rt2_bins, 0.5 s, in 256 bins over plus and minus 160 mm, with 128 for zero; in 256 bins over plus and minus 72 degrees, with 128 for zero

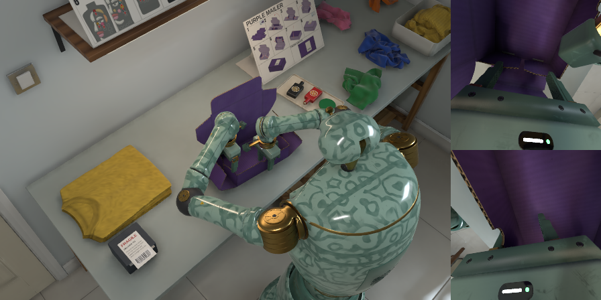R 454 -21 16, -5 0 -100, 100 2 -5, 50. L 506 129 89, 1 0 -100, -100 -1 -1, 90. Base. Camera -279 664 1422, 50 -34 -80, -56 -83 0

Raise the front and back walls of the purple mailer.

0 128 128 128 128 128 128 138 123 127 126 128 127 128 46 128 128 128
